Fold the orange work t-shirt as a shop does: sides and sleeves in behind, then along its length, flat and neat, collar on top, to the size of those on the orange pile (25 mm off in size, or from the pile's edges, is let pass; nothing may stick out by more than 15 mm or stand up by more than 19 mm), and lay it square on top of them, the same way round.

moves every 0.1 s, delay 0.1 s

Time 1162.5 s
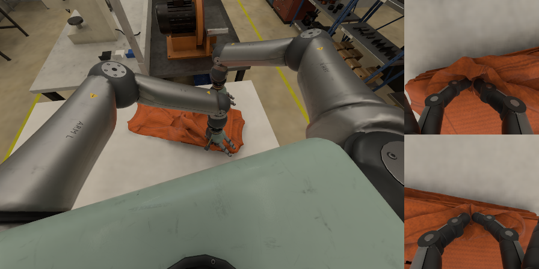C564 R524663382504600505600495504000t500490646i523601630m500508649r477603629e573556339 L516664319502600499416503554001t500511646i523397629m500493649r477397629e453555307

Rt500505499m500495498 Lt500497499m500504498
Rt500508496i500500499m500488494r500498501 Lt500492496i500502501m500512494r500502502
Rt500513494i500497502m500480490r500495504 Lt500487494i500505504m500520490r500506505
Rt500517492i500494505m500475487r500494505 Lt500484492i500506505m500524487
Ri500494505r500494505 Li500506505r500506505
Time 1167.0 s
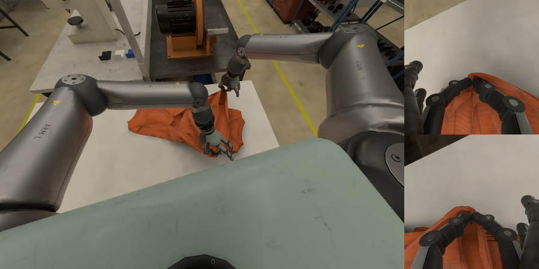C564 R539653400497595531598508484000t500490646i523578645m500507648r477578645e592552333 L516652299527590465407533514000t500510646i523423645m500493648r477422645e429563305

R504506506503501501500 L500508488497498499500
R505506506503502500500 L500508488497498499500
R504506505 L499508489498498499500
R502505504502501500500 L499507491498498500500
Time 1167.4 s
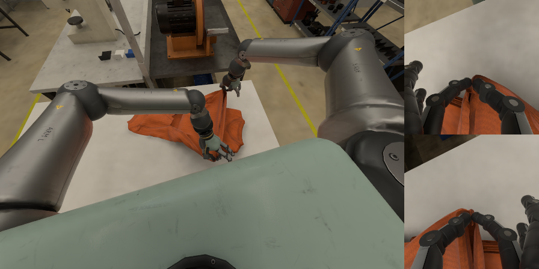C564 R540655402497594534598509483000t500490646i523578645m500507648r477578645e592554333 L516655294529588462407535510000t500510646i523423645m500493648r477422645e428566305

L499504494
hold
R500498499
R500499499
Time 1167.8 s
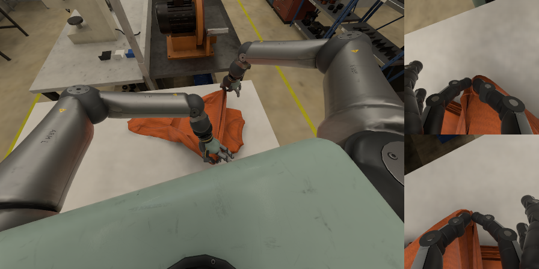C564 R541657404497593536598510482000t500490646i523578645m500507648r477578645e592555333 L516657292529587461407535508000t500510646i523423645m500493648r477422645e427568304

hold
hold
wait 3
R502500498 L502501497500499499500
R505503498500501499500 L505504497500499498500
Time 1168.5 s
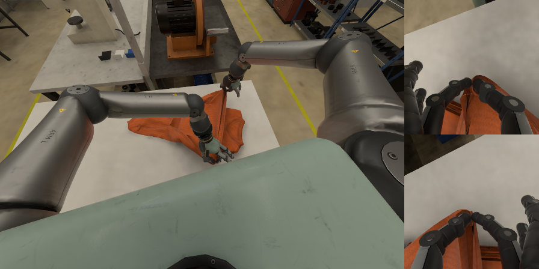C564 R541657404497593536598510482000t500490646i523578645m500507648r477578645e592555333 L516657292529587461407535508000t500510646i523423645m500493648r477422645e427568304

R508505497499501498500 L507505496
R509505497 L508506496500500498500
R509505497500501498500 L509506496499499498500
R509506496500501498500 L509506496499499498500
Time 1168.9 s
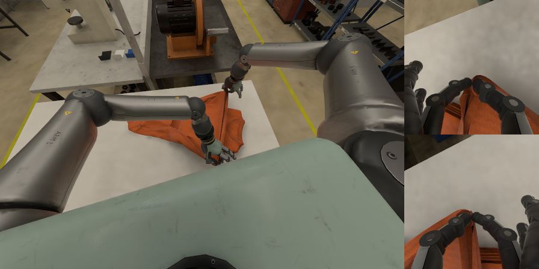C564 R545660403500594535598507481000t500490646i523578645m500507648r477578645e593556332 L520660291532586460408538506000t500510646i523423645m500493648r477422645e429572303

R507505497 L508505496500499498500
R506503497500500499500 L506504496
R503501498 L504496499501500498500
L502489502502500498500
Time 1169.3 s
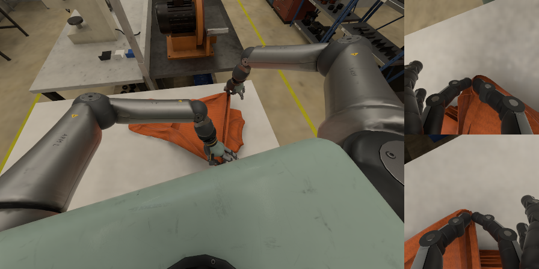C564 R548662402501594535598506480000t500490646i523578645m500507648r477578645e594556332 L523661290534585461408539506000t500510646i523423645m500493648r477422645e430574303

L501485505503499498500
L501484505503499497500
L502484506503499497500
L503485508504499497500
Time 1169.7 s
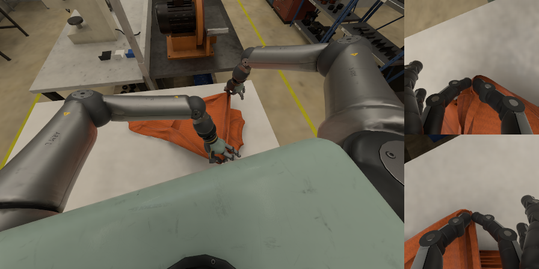C564 R548662402502594535598506480000t500490646i523578645m500507648r477578645e594556332 L524655293538585464410543507000t500510646i523423645m500493648r477422645e428571303

L503485509504500497500
R500498499500501499500 L503486510504500498500
L504487512505500498500
R499499498500500500500 L505487514506500497500e500488503
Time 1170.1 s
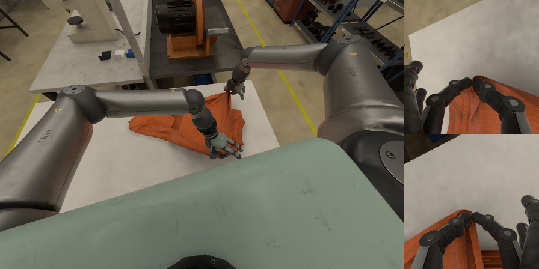C564 R548662402502594535598505480000t500490646i523578645m500507648r477578645e593556332 L525649298541586470411545509000t500510646i523423645m500493648r477422645e426568304

R499499498 L505488516506499497500
L506488517507499497500
L506489518507500497500
L506490520507500497500
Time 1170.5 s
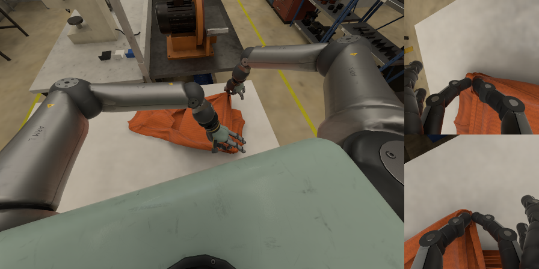C564 R548662402502594535598505480000t500490646i523578645m500507648r477578645e593556332 L528644306545587479413548513000t500510646i523423645m500493648r477422645e426564305

L507493521507500497500
L507496520507500498500
L506500519507500498500
L506502521507499498500
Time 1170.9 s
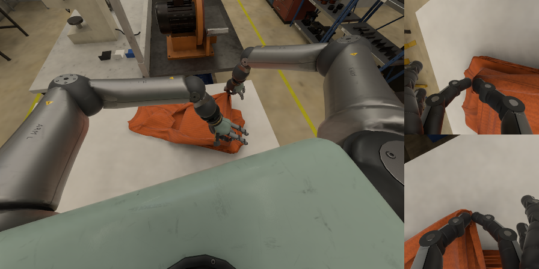C564 R548662402502594535598505480000t500490646i523578645m500507648r477578645e593556332 L532642317548587488415550519000t500510646i523423645m500493648r477422645e428561305

L506505521507499498500
L506506520507500498500
L506507519506500499500
L505509518506500499500
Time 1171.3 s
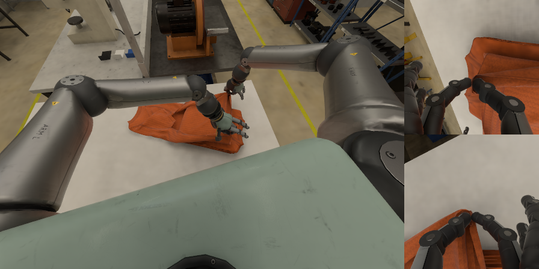C564 R548662402502594535598505480000t500490646i523578645m500507648r477578645e593556332 L535645325550586496416550523000t500510646i523423645m500493648r477422645e430562306

L505510516506500498500
L505510513505500498500
L504511512505499499500
L503512511504499499500
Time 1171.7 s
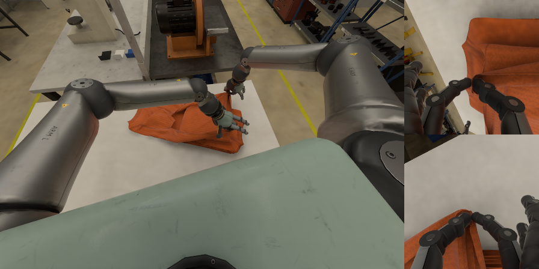C564 R548662402502594535598505480000t500490646i523578645m500507648r477578645e593556332 L537649332552585502417550527000t500510646i523423645m500493648r477422645e432565305

L503513510504500499500
L503513509504500499500e509505500
L503514508
L502514507503500499500
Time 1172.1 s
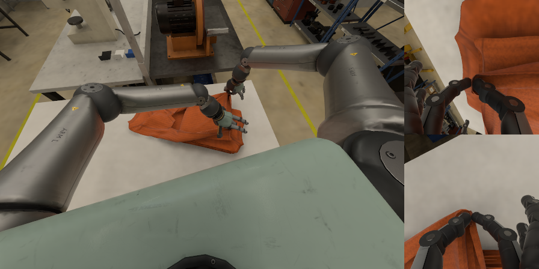C564 R548662402502594535598505480000t500490646i523578645m500507648r477578645e593556332 L539656337553585507418549529000t500510646i523423645m500493648r477422645e435568305

L501514505503500499500
L501512504503500500500
L501507502
hold
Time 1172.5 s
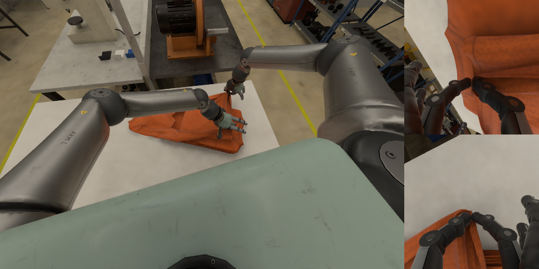C564 R548662402502594535598505480000t500490646i523578645m500507648r477578645e593556332 L539662340553584510418548531000t500510646i523423645m500493648r477422645e438571304

hold
hold
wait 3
L498496493498500500500
L496492488496500500500
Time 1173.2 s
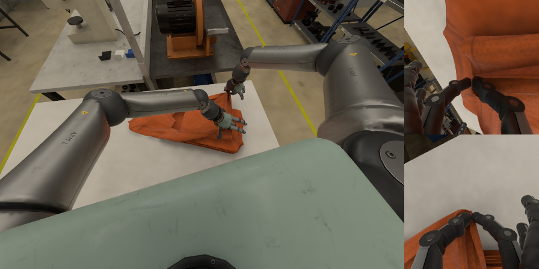C564 R548662402502594535598505480000t500490646i523578645m500507648r477578645e593556332 L539662340553584510418548531000t500510646i523423645m500493648r477422645e438571304

L495491486495500501500
L494491484495500501500
L493492482494500501500
L493493480493500501500
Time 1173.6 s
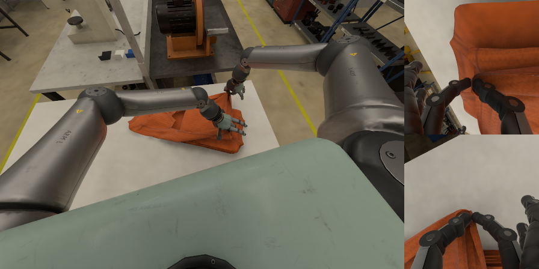C564 R548662402502594535598505480000t500490646i523578645m500507648r477578645e593556332 L537659335552585504417549528000t500510646i523423645m500493648r477422645e435570304

L494495480493500502500
L493497479493500502500
L492499477493500502500
L492500476493500503500e497498500
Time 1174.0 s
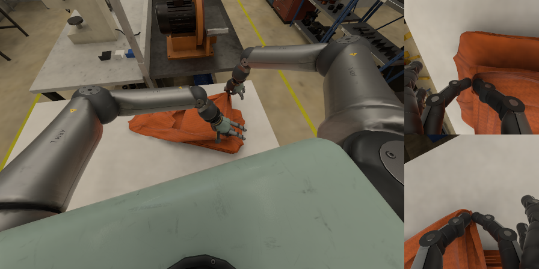C564 R548662402502594535598505480000t500490646i523578645m500507648r477578645e593556332 L535657326550587495416550522000t500510646i523423645m500493648r477422645e433569304

L492500475493500503500e499498501
L492500475493501503500
L492500475493500502500
L493500475493500502500
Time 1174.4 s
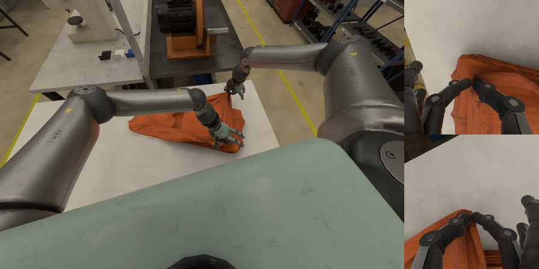C564 R548662402502594535598505480000t500490646i523578645m500507648r477578645e593556332 L531657316546588486414548517000t500510646i523423645m500493648r477422645e431569304

L492501476494500503500
L492502477494501503500
L492503477494501503500
L492504478495500503500
